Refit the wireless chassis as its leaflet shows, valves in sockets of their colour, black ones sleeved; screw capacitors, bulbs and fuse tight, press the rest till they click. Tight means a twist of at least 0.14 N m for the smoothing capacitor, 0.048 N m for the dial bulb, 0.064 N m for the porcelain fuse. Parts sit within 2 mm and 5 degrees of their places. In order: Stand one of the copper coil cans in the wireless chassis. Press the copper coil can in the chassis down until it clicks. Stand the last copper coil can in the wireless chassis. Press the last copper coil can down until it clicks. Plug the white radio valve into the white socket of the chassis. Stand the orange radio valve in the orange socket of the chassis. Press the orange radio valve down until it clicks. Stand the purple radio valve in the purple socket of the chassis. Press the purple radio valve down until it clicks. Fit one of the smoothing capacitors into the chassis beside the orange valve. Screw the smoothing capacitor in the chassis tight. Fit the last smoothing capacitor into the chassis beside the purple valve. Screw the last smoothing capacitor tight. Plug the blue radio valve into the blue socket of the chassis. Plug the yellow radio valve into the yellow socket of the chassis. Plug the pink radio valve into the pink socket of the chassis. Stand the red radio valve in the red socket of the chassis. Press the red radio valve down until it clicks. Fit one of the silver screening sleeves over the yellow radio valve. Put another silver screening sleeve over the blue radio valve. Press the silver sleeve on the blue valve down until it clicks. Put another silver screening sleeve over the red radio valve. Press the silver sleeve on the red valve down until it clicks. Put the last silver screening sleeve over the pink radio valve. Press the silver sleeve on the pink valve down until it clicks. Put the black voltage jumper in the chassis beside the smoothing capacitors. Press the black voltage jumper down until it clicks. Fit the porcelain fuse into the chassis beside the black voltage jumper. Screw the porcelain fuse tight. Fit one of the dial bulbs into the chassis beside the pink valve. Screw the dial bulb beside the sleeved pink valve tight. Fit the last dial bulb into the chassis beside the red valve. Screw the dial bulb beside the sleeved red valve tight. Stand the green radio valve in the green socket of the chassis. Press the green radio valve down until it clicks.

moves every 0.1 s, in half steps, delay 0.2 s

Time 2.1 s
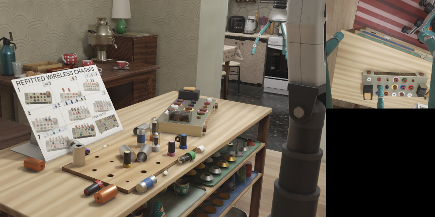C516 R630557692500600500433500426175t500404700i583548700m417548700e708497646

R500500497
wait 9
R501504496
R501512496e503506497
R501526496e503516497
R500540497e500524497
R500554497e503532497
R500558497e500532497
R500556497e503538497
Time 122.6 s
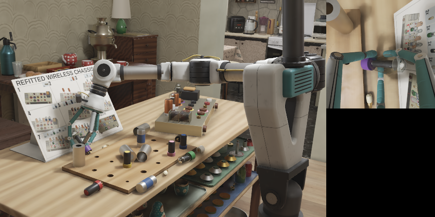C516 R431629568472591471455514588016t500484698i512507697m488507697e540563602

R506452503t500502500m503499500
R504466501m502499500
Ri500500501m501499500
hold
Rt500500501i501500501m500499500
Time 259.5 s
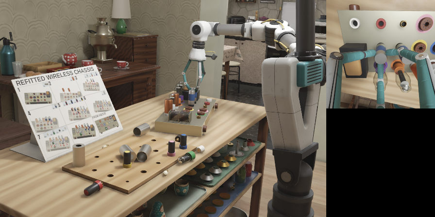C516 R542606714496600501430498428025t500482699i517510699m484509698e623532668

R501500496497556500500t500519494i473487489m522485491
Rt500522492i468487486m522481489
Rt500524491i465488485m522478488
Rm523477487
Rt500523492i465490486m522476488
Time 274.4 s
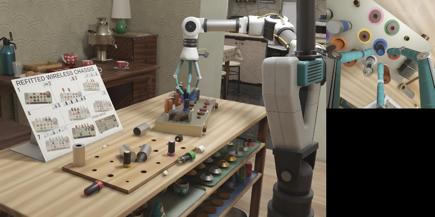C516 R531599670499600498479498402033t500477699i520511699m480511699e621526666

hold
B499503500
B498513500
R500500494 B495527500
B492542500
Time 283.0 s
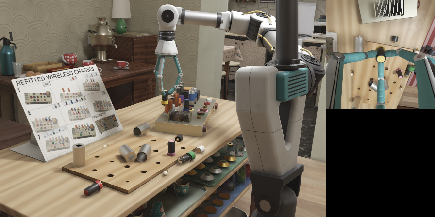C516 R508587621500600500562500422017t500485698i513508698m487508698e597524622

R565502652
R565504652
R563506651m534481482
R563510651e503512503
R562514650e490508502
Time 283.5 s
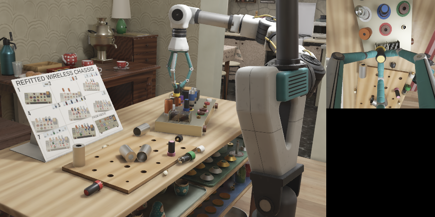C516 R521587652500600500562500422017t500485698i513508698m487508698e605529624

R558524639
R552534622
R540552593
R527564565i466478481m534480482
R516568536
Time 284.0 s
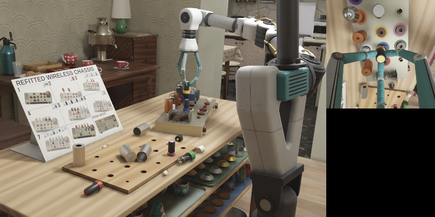C516 R532593680500600500562500422017t500485698i513508698m487508698e602532625

R509560517
R504540504
hold
hold
hold
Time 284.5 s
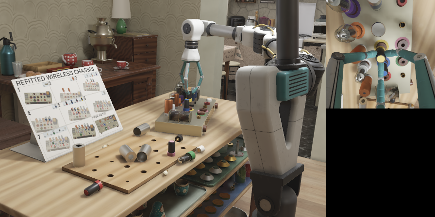C516 R534603685500600500562500422017t500485698i513508698m487508698e602537626

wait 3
R500498494
hold
R500498494
hold
hold
R501508496497500500500
R503516497496500499500
R503524497
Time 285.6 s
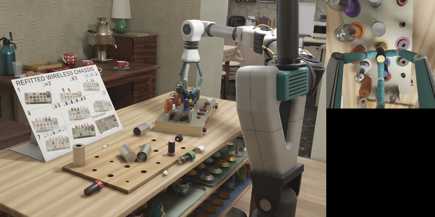C516 R534603685500600500562500422017t500485698i513508698m487508698e602537626

R503526497497500497500t500527490i464477480m535479481
R501526496t500527489i463477479m536479480
R501526496m537478480
R501526496
R501526496
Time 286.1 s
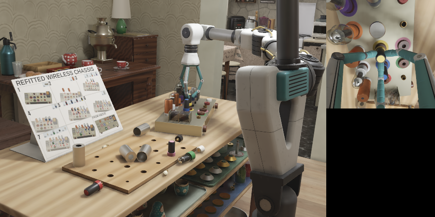C516 R534608685501600498562498422017t500485698i513508698m488508698e601539626

R501526496
R501530496
R500532497
R501530499t500529488i463479480
hold
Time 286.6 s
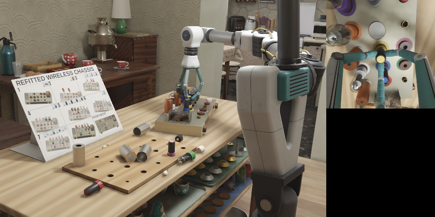C516 R534611684501600499562499421017t500485697i514508698m488508698e601540626

hold
R500516497
R503506497
R501498496
R501490496
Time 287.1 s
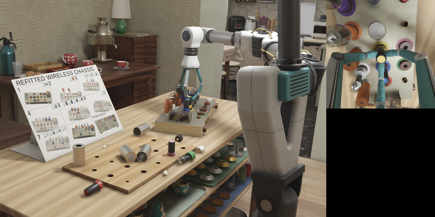C516 R534611685501600498562498421017t500486697i514508698m489508697e600540626

R501490496
R501490496
hold
hold
R501496496
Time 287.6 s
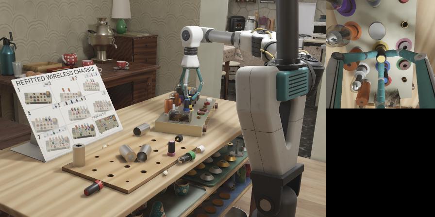C516 R534610685501600498562497422017t500486697i513509698m488508698e601540626

R501500496t500521492i471483487m528483486
Rt500507498i490494497m510494497
Rt500499500i501500500m499500500
Rt500499500i501501500m499501500
Rt500499500i501501500m499501500
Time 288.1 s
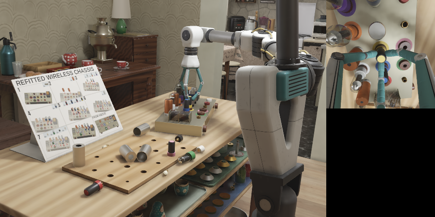C516 R534610685501600498562498422021t500484698i515510699m486509699e601540626

Rt500498500i501501500m499501500
R501502496i501501499
hold
Rt500498500i502500500m497501500
Rt500497501i502501501m496501500
R501498496t500496501i503501501m496501500
R501484496m497501501
R500468494t500498501
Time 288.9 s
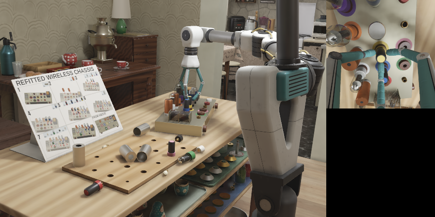C516 R534610685501600498562498422030t500479698i519511699m482511699e601540626

R498462482
R494464465
R488474435
R485482406e541482496
R478490375
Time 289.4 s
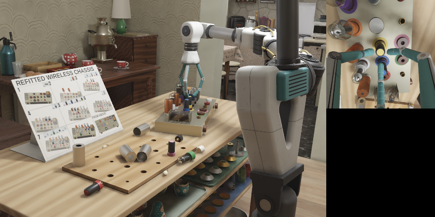C516 R533604680501600498562498422034t500477699i520512699m480512700e603537626

R474496353
R472502340
R472504334499500501500t500499500i501500501m499500500
R472506334
R471506332e504490498
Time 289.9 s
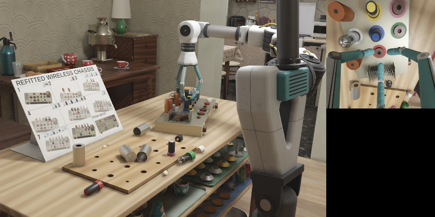C516 R528603653501600499562499422034t500477699i520512699m480512700e612535625

R470506333
R472508334500500500500
R472510334
R472512334
R472514334e448486498
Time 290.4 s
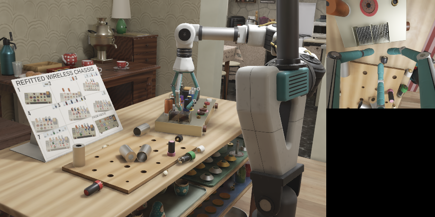C516 R522604620500600500562500422035t500476699i521512700m479512700e611533625

R472514334e439482496
R472518337499500501500e426480493
R473520341e416482489
R475522354
R479522374
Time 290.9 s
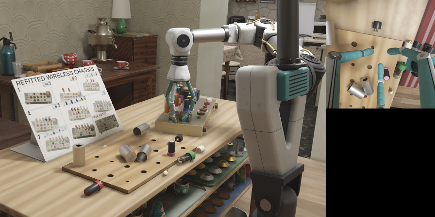C516 R516607587500600501562500421035t500476699i521512700m479512700e596529624

R484522402
R489524428
R495518458
R497512479
hold
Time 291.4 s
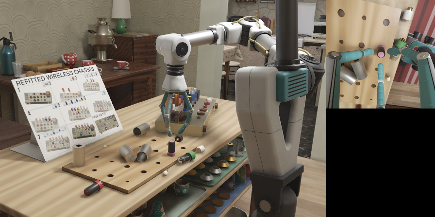C516 R513612568500600500562500421035t500476699i521512700m479512700e583528621

hold
hold
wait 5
R500516500501502499500
R500532500
R500544500
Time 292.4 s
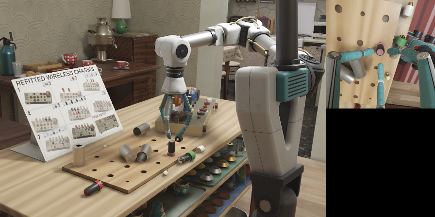C516 R513612567500600500562500421035t500476699i521512700m479512700e582529621

R500546500
R501540499
R501532499501500501500t500503500i497498500m503498500
R501522496t500505500i495497500m505497500
Ri495497500
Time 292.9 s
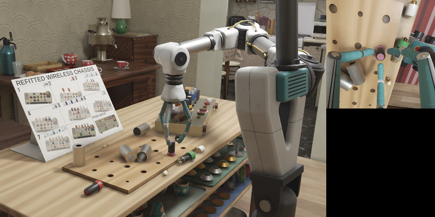C516 R513620568501600500561500421035t500476699i521512700m479512700e581533622

R500504497t500505500i496498500m505497500
Rt500504499i495497498m505497498
Rt500513495i483490493m517490493
Rt500514495i481489492m519489492
R500490497t500514495i481489493
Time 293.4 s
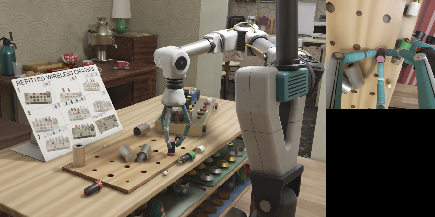C516 R513622568500600500561500421021t500483699i514508699m485508699e580533622

R500478497t500517494i477487490m522486490
R500472497t500518494i476486490m524486490e508480497
R500472497e513476498
R500470497e513476498
R501462499e511480497
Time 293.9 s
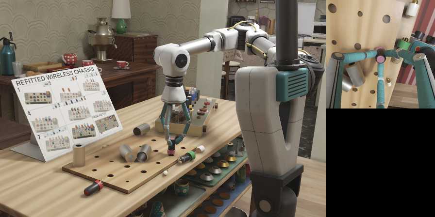C516 R513619568500600501561500421018t500484698i513508699m487508699e581531621

R502436504i475485489e521470497
R503410511
R511404529
R520416550t500519493m524485489
R531440585i474485488m525485489
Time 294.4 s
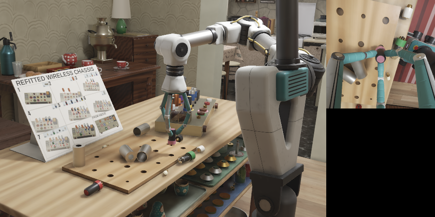C516 R513607569500600500561500421018t500484698i513508699m487508699e585525621

R543460617i474484488
R550476642t500520493i473483487m526484488
R555486654t500521492i472483486m528484487e615522510
R556490659t500522492
R558492660i471482486m529483487
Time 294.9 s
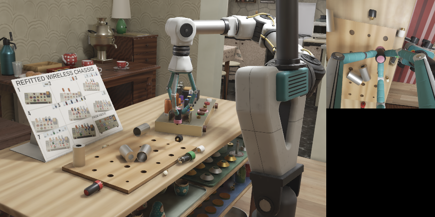C516 R520596590500600500561500421018t500484698i513508699m487508698e605527624

R558492660t500523492i470481485m529482486
R556494661
R556494661e556514494
R556494661
R559494661t500522492i471482486m528483487
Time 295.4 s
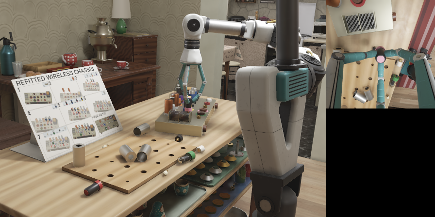C516 R531594623500600500561500421017t500485698i513508699m487508698e621532623

R559496661
R558496660
R556496656
R551500643
R545508627
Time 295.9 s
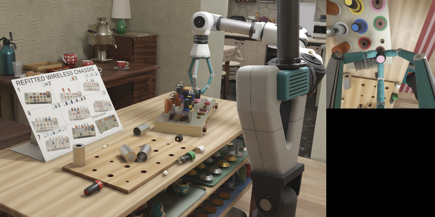C516 R543593656500600499561499421017t500485698i513508699m487508698e625534623

R535526596
R523542567e482508505
R515554537
R507554517
R502540504
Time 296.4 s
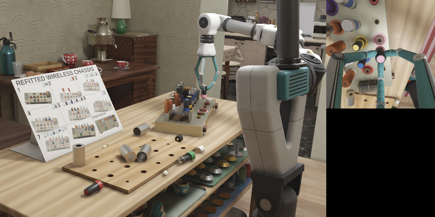C516 R551597679500600499561499421017t500485698i513508699m487508698e621536624

R501522499
hold
hold
hold
hold
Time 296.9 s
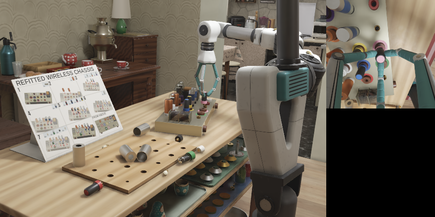C516 R551604680500600500561500421017t500485698i513508699m487508698e622538624

hold
hold
R500498494
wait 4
R499508499499500499500
R497516500496500496500
R497524500
R497526500t500525490i466479482m532481483
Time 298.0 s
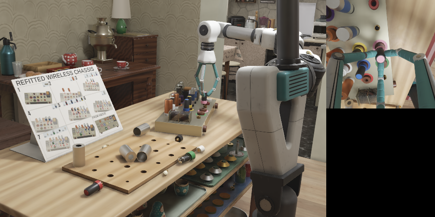C516 R551604680500600500561500421017t500485698i513508699m487508698e622538624

R499526499t500528489i463477479m536478481
R500526497t500529488i462476478m537478480
R500526497
R501528496
R501526496
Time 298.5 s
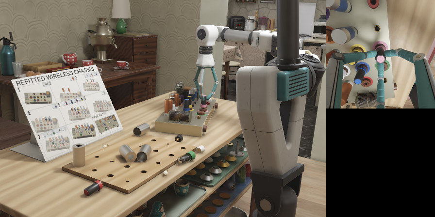C516 R551609681502600498561497421017t500485698i513507699m488508698e619540625

R501530499
R501530499
Rt500529488i462478480m537478480
hold
hold
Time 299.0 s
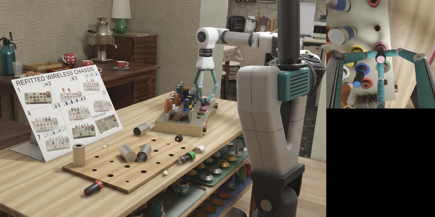C516 R551611680501600499561498421017t500485697i513508698m488508698e619541625

R501516499
R501506499
R501498499
R503490497
R503490497
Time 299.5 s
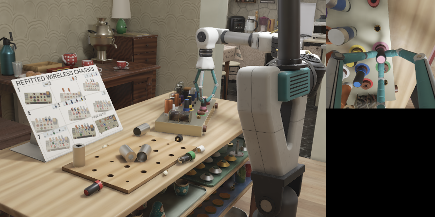C516 R551611680502600498561498421017t500486697i513508698m488508698e619541625

R503490497
hold
hold
R501496496
R501500496t500521492i472483486m528483486
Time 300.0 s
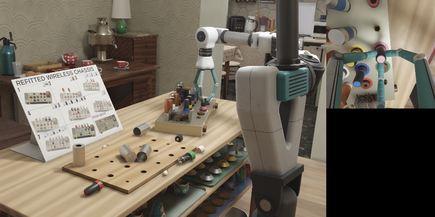C516 R551610681502600498561497421017t500486697i513508699m487508698e620540625

Rt500507498i490494497m510494497
Rt500499500i500501500m499500500
R501500499t500499500i501501500m499501500
Rt500499500i501501500m499501500
R500502497t500499500i502501500m499501500
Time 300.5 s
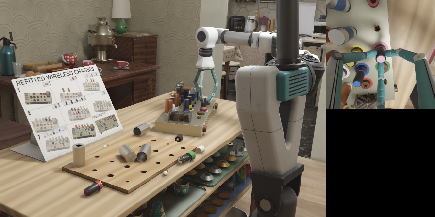C516 R551610681502600498561498421022t500483698i515510699m485510699e620540625

Rt500498500i502501500m498501500
hold
Ri502501500m498501500
Rt500498501i503501500m497501500
R500496497t500497501i503501500
R500482497t500497501
R500464497t500498501
R501454496i501500500m499500500
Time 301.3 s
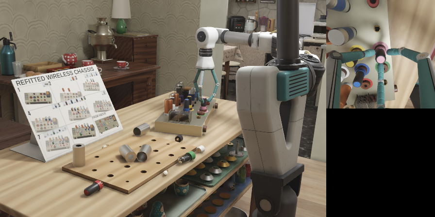C516 R551610681502600498561497421032t500478699i519512699m481512699e620540625

R501454496t500499500
R501468496t500499500
hold
hold
R500498497
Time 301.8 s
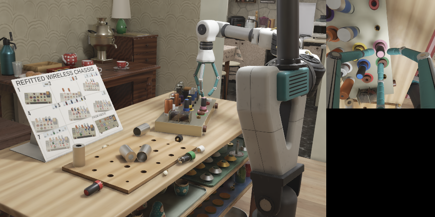C516 R551603681502600498561498421034t500477699i520512699m480512699e619538625

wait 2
B499504500
R501500496 B498514500
B495528500
R494494489501500499500 B492541500
B490552500
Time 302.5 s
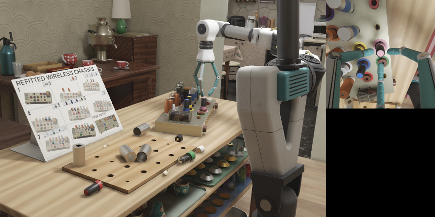C516 R550603679502600498561497421034t500477699i520512699m480512699e616537620

B489559500
B489562500
B489559501
B490553501
B491544500
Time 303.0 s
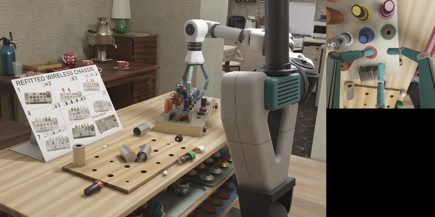C516 R533601652502600499561497421034t500477699i520512699m480512699e599537594

B494533500
B497519500
hold
hold
hold
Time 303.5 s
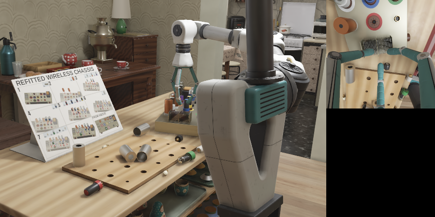C516 R523601636503600499561497421034t500477699i520512699m480512699e592538581

hold
hold
hold
hold
hold
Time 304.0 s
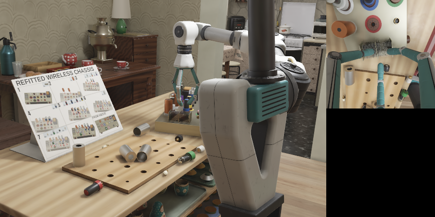C516 R524602638502600498561497421034t500477699i520512699m480512699e592538581

hold
hold
R493492481
R483486463
R467484429
R451488402500502500500
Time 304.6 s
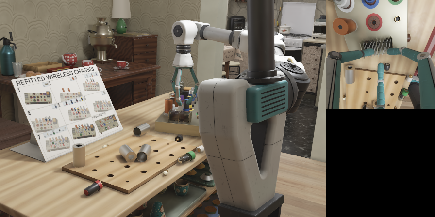C516 R523602636502600498561497421034t500477699i520512699m480512699e592537581

R438496374501504499500
R430502356
R424508345503506500500e486490501
R423510341501506501500t500499500i501501500m499501500
R421512340501508501500
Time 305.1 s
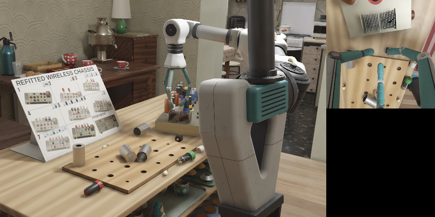C516 R512600615503600500560498420034t500477699i520512699m480512699e593536581

R421512340500508500500
R423514341501508499500
R423514341501508499500t500499500i501500500m499500500e424484501
R423516341501508499500e413480497
R423518341501508501500e405476492
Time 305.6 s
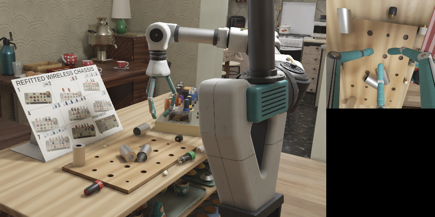C516 R496602584503600502556500417036t500476699i521513699m479512699e581534582

R421520343501508501500
R423522341501508501500t500499500
R423526341501508501500
R424530342503506500500i501501500m499501500
R424534342503506500500
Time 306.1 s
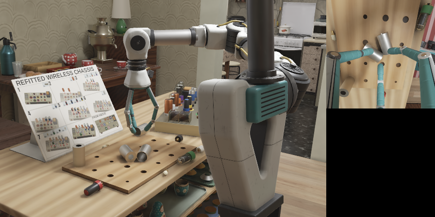C516 R481606552503600504551502414038t500474699i522512699m478512699e559530579

R426536344503506500500e364498447
R424540345501508501500e367502439
R426544349e373502431
R432544363e385512431
R442544380500504500500e400516434
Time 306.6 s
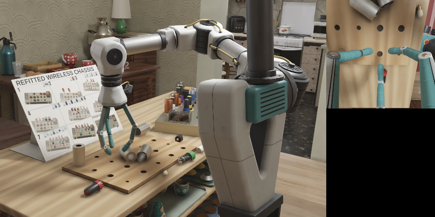C516 R465613521504600506547503412040t500474699i523513699m477513699e530530568

R456540406e427516447
R470536432e450518463
R482524460e473510479
hold
hold
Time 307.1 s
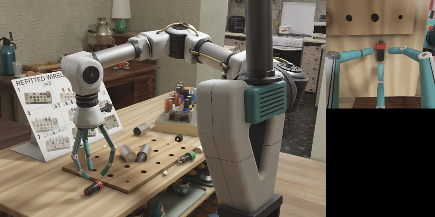C516 R455621501504600506545503411040t500474699i523513699m477513699e514533556

hold
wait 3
R499502499
hold
hold
hold
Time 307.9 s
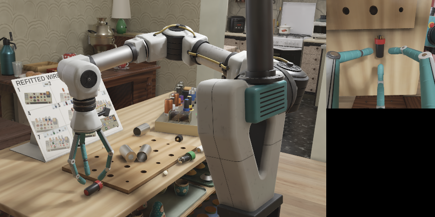C516 R454622499504600505545503411040t500474699i523513699m477513699e514534556

R500518497501502501500
R500534497500504503500
R500546497
R497548497499504501500
R500542497500502500500
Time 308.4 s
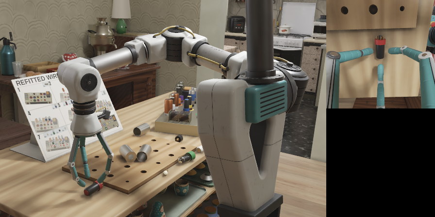C516 R454625499503600506544503410040t500474699i523513699m477513699e513535556

R500536497
R500524497
hold
hold
hold
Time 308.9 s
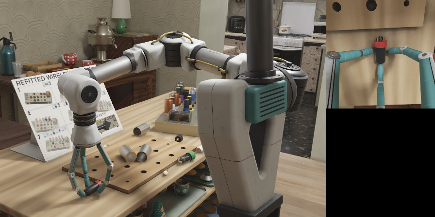C516 R454632499503600505543503410040t500474699i523513699m477513699e512539556

Rt500503500i498499500m502499500
Rt500508500i493496500m507496500
Rt500512500i490494500m510494500
Rt500506500i494497500m506497500
Rt500503498i495497498m504497498
Rt500507497i490494496m509495496
